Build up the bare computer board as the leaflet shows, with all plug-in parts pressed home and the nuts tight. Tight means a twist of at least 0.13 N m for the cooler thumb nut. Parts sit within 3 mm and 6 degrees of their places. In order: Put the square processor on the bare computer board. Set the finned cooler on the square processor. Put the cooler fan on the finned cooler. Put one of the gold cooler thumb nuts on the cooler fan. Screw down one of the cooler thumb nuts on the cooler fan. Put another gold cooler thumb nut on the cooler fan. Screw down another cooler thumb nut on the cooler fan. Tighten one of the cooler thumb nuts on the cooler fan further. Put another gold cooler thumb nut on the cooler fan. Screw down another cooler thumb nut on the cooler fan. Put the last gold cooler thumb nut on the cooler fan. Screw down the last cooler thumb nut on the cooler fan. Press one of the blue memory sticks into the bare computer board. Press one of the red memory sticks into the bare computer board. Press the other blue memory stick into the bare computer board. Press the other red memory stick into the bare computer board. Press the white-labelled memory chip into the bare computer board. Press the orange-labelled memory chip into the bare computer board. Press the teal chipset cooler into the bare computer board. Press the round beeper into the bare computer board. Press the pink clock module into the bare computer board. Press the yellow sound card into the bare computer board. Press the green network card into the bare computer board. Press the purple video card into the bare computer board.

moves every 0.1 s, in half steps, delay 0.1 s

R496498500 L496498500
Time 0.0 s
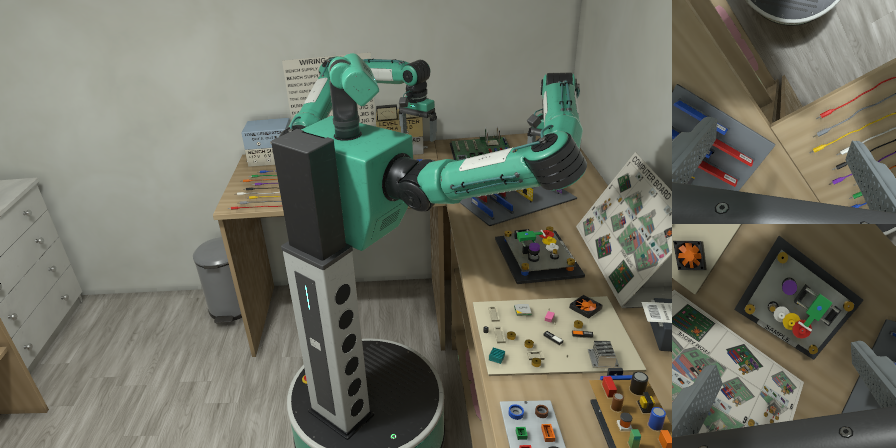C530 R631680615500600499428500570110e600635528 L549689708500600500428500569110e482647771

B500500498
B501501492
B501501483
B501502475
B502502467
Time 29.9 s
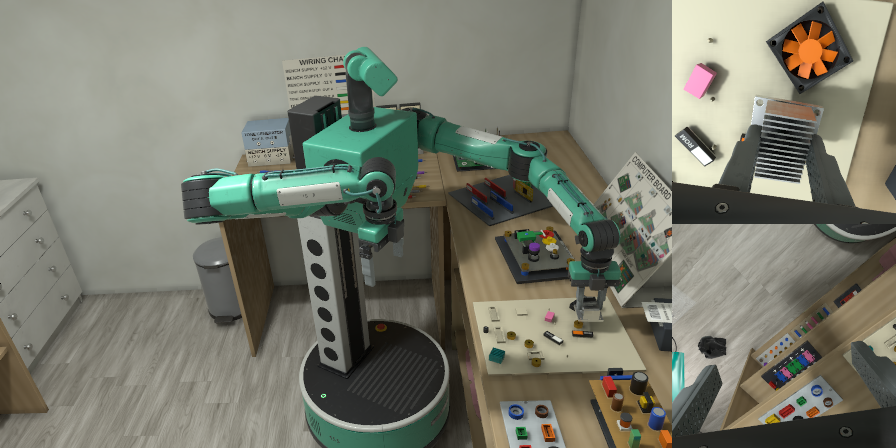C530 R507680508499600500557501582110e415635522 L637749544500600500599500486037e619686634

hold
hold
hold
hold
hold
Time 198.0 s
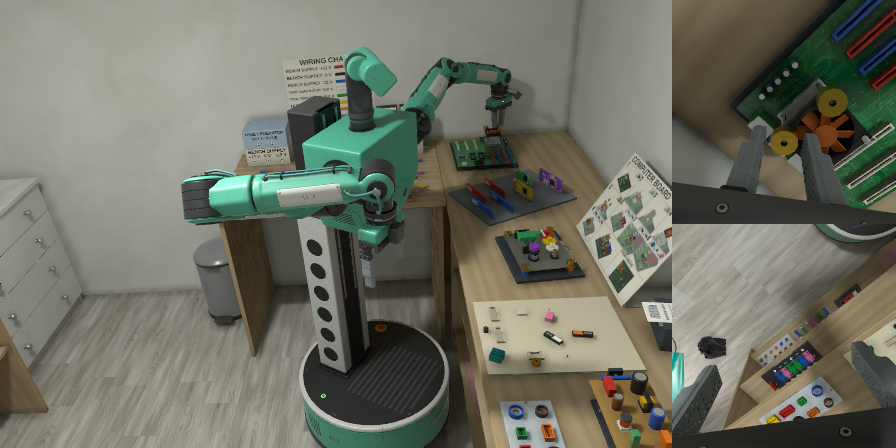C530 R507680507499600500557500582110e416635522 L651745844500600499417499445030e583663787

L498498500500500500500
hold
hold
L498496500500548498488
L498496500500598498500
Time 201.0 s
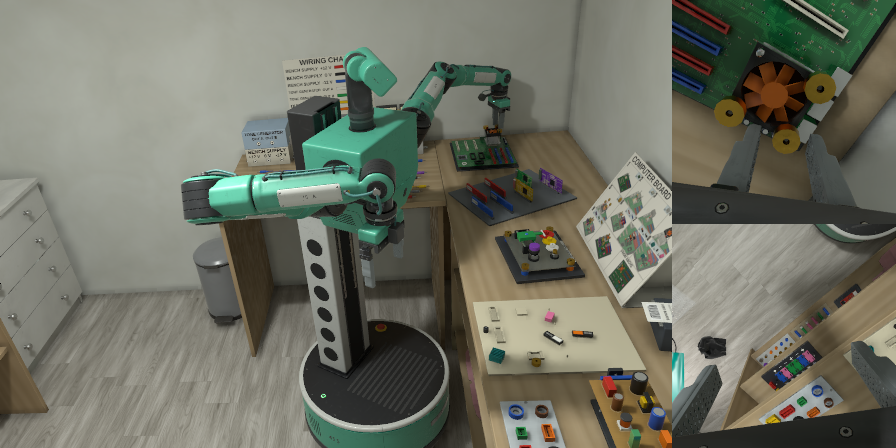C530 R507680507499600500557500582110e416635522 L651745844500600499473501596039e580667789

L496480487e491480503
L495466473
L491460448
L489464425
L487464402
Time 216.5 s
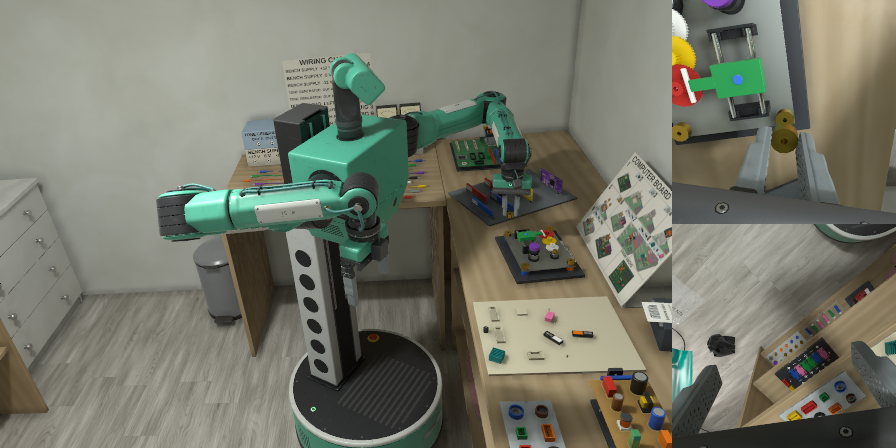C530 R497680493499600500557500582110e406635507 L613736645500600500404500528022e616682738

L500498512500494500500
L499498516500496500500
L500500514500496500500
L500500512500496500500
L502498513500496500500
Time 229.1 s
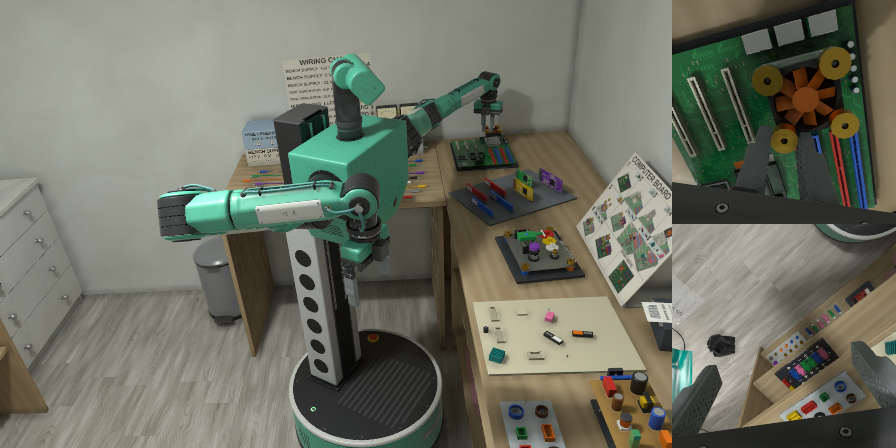C530 R498680493499600500557500582110e407635507 L637744832500600499583499444021e565698775

L498498500500526500500
hold
hold
L498498500500450500510
L498498500500400500508
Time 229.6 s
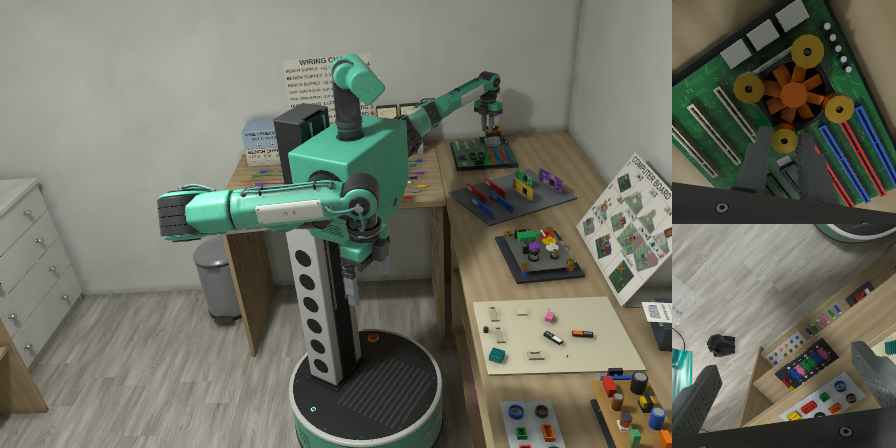C530 R498680493499600500557500582110e407635507 L637744832500600499579499439031e565698775

L498498500500382500500
L498496500500382500500
L498496500500380500500
L498498500500380500500e503506496
L498498500502382500500
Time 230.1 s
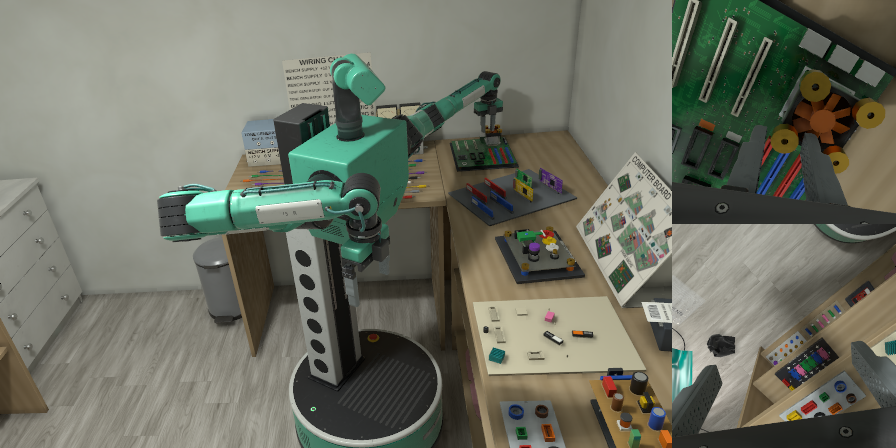C530 R498680493499600500557500582110e407635507 L637744832501600499590500544029e566701773

L498496500502382500500
L498496500500382500500
L498498500500380500500
L498498500500380500500
L498498500500382498500
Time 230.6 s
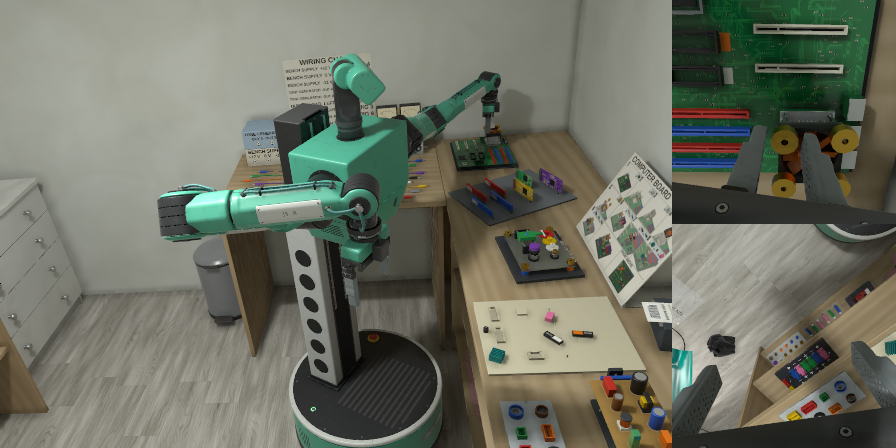C530 R498680493499600500557500582110e407635507 L637744833500600500500500600029e569704772

L498496500500382500500e505506493
L496496499500382500500
L496496499500382500500
L498498500500380500500
L498498500500380500500
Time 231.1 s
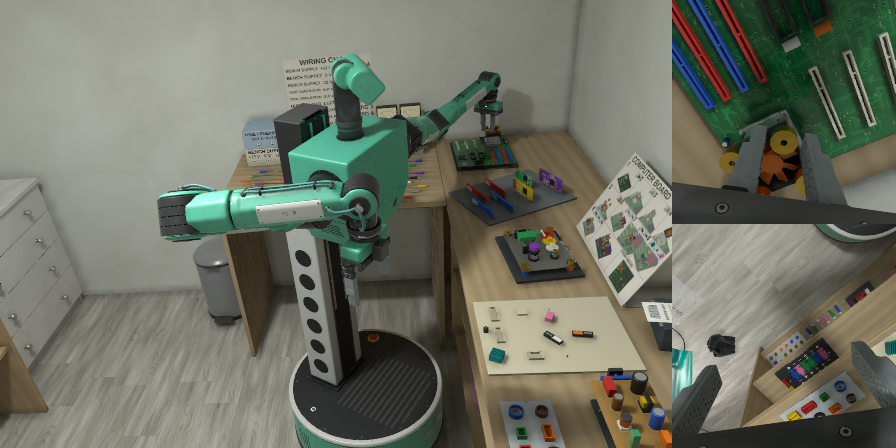C530 R498680493499600500557500582110e407635507 L637744833500600499411500545029e571707770

L498498498500382500500
L498498500500382500500e509506494
L498496500500382500500
L498496500500382500500
L498496500502382500500
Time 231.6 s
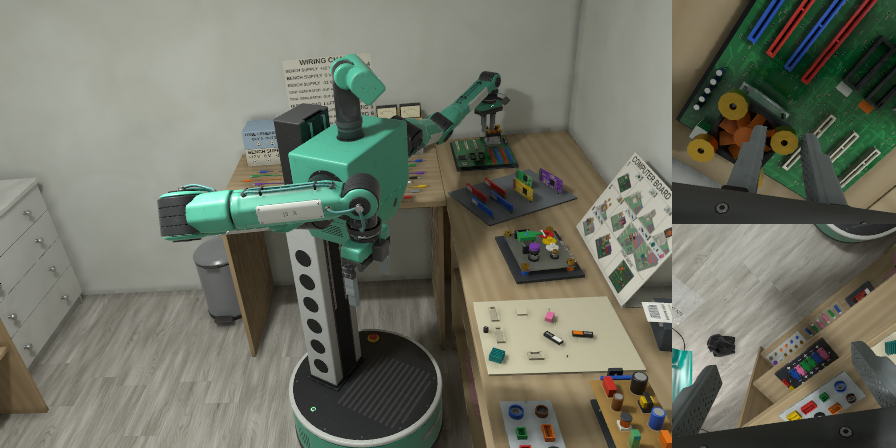C530 R498680493499600500557500582110e407635507 L637744833500600498420499440029e575709767

L498498500502380500500
L498498500500380500500
L498498500500382498500
L498496500502390500500e510506492
L496498499500430500500
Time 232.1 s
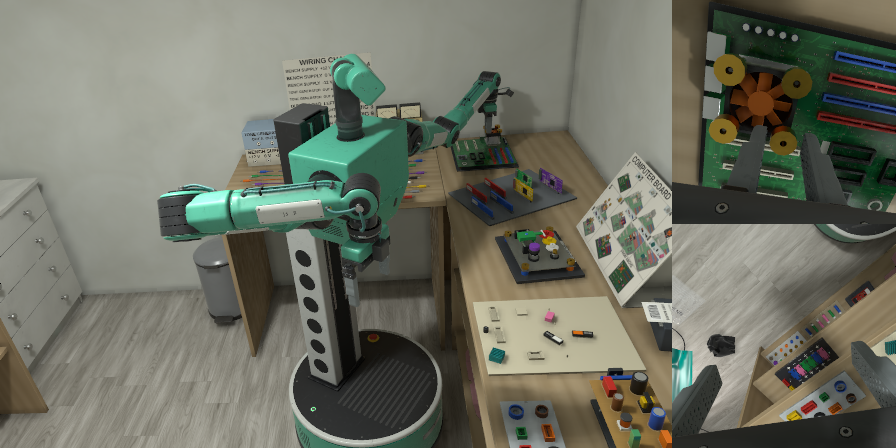C530 R498680492499600500557501582110e407635507 L637744833500600499516499401029e579712764

hold
hold
L498496500
L498496500500508500489
L498498500500548500500
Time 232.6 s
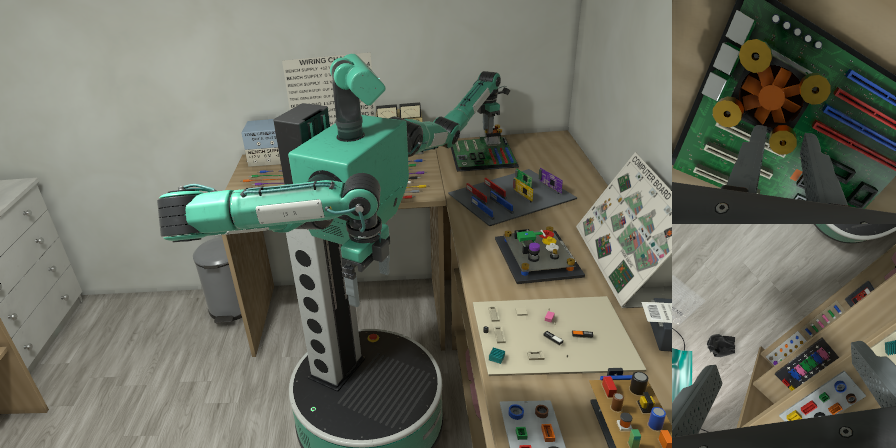C530 R498680493499600500557500582110e407635507 L637744833501600499525499403029e579711764

L498498500500590500500
L498498500500610500495
L498498500500614500500
L498498500500614500500
L498498500500616500500e481490513
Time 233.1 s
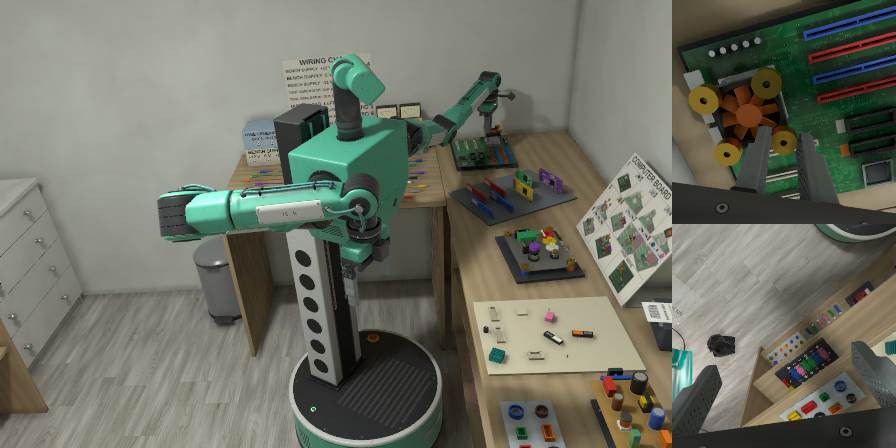C530 R498680492499600500557500582110e407635507 L637744833500600499435499424022e576710766

L498498500500616500500
L498498502498614500500
L498498502498614500500
L500498502500614500500
L500498502500614500500
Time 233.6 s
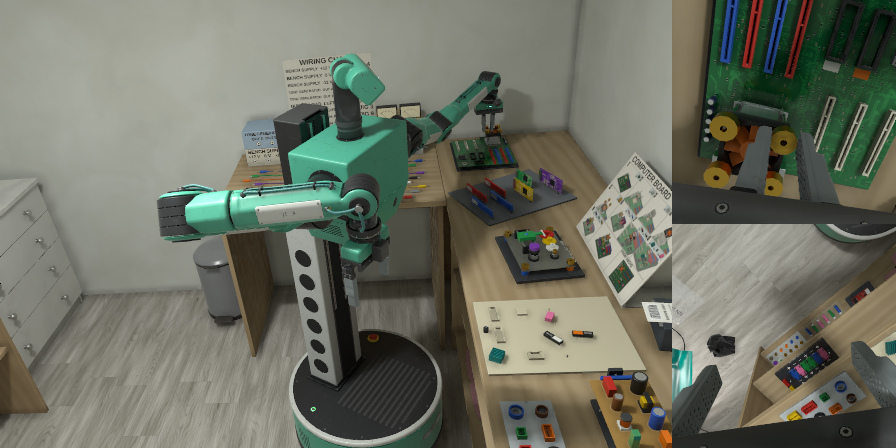C530 R498680492499600500557500582110e407635507 L637744832500600499401500511022e573708769

L500498502500616500500e484486509
L500498502500616498500
L500498500500614498500
L500498500500614498500
L502498500500614498500
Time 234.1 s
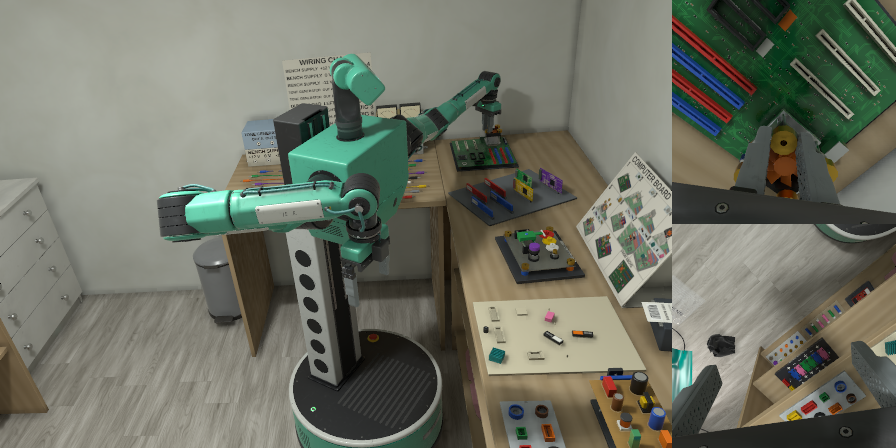C530 R498680493499600500557500582110e407635507 L637744833500600499472501596022e569705771

L502498500500616500500
L502498500500616500500
L500498498500614498500e488488510
L500498498500614498500
L500498498500616500500
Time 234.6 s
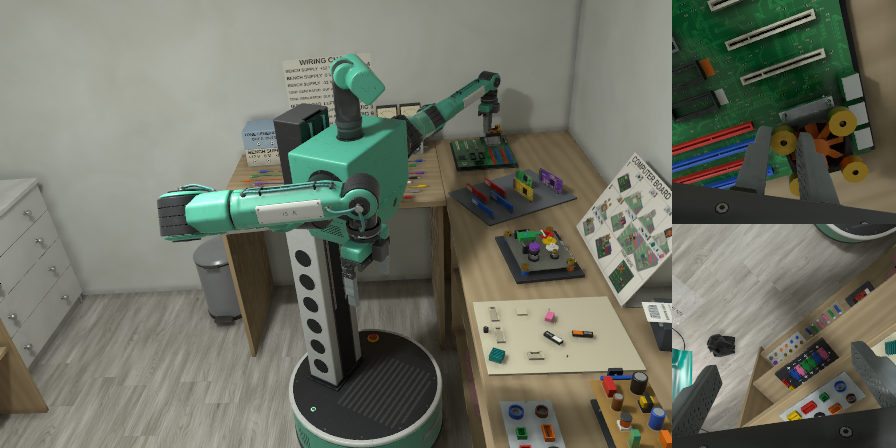C530 R498680493499600500557500582110e407635507 L637744833500600500563500578022e567702773

L500498498500616500500
L500498498498614500500
L500498498498614500500
L498498498498614500500
L498498498500608500500
